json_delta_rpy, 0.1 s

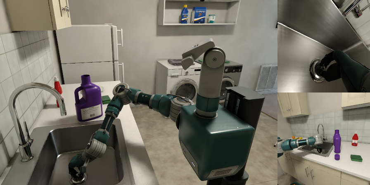R 560 -248 24, 2 -11 -99, 92 -39 7, 10, tips 15 35 124, 25 60 125, 6 60 125, -10 43 56, -22 42 51. Camera 401 492 759, -19 -91 -38, -98 21 0

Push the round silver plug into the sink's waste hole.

{"arm": {"position": {"x": 0.0, "y": 0.4, "z": -1.5}, "grip": 0.00}}
